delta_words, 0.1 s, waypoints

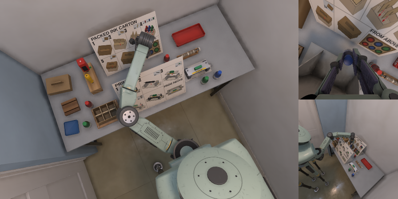R -53 1097 506, -15 98 11, 59 0 81, 23. Base. Camera 1295, 0 97 22, 100 0 0

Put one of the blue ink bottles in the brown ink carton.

R left 12 up 9 near 8 tipaway 0 close 23 B500500500
